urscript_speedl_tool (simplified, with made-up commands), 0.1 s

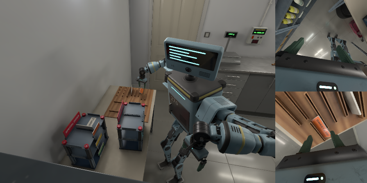R 51 949 1453, 2 100 2, -85 0 53, 61. L 276 714 410, 0 100 0, -37 0 93, 110. Base. Camera 1032, 0 58 82, 100 0 0

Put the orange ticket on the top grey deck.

right: speedl(in_tool([0.002, 0.006, -0.003, 0.10, -0.10, 1.50]), a=5)
right: rq_move(21)
left: speedl(in_tool([0.000, 0.000, 0.000, 0.00, 0.00, 0.00]), a=5)
left: rq_move(0)
set_base([0.000, 0.000, 0.00])
